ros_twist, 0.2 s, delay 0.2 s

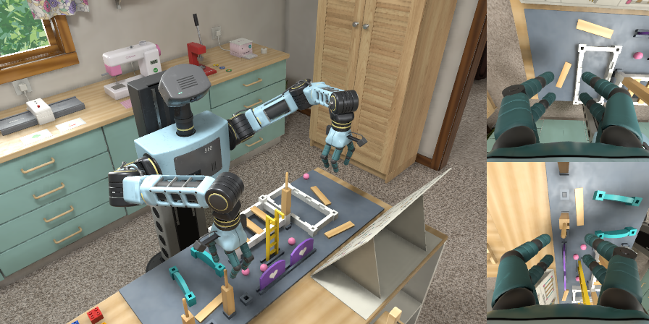R 560 -224 198, -2 0 -100, -100 0 2, 48, tips 19 -32 131, 19 32 131, -19 32 131, -19 -32 131. L 486 297 201, 0 0 -100, 3 -100 0, 39, tips 19 28 131, 19 -27 131, -19 -27 131, -19 27 131. Base. Camera 1069 -591 923, -63 53 -57, 66 75 -4

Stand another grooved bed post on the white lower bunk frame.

right_twist: {linear: {x: 0.001, y: 0.004, z: -0.014}, angular: {x: 0.00, y: 0.00, z: 0.00}}
right_gripper: {position: 0.048}
right_thumb: {thumb_x: 0.000, thumb_y: 0.000, thumb_z: 0.000}
right_index: {index_x: 0.000, index_y: 0.000, index_z: 0.000}
right_middle: {middle_x: 0.000, middle_y: 0.000, middle_z: 0.000}
right_ring: {ring_x: 0.000, ring_y: 0.000, ring_z: 0.000}
left_twist: {linear: {x: 0.000, y: 0.000, z: 0.000}, angular: {x: 0.00, y: 0.00, z: 0.00}}
left_gripper: {position: 0.039}
left_thumb: {thumb_x: 0.000, thumb_y: 0.000, thumb_z: 0.000}
left_index: {index_x: 0.000, index_y: 0.000, index_z: 0.000}
left_middle: {middle_x: 0.000, middle_y: 0.000, middle_z: 0.000}
left_ring: {ring_x: 0.000, ring_y: 0.000, ring_z: 0.000}
cmd_vel: {linear: {x: 0.000, y: 0.000}, angular: {z: 0.00}}
